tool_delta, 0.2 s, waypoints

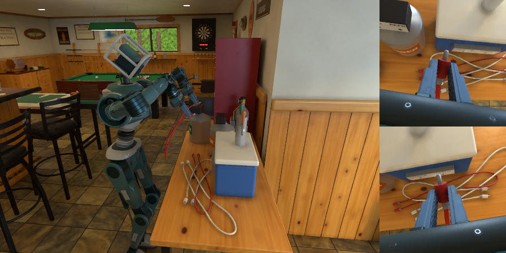R -8 375 1166, 57 82 -3, -6 0 -100, 17. L 38 381 1429, 55 83 -14, -26 1 -97, 17. Base. Camera 1605, 0 36 93, 100 1 0

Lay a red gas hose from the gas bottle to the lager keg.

R500500500500500500483 L500500500500500500483 B497536498
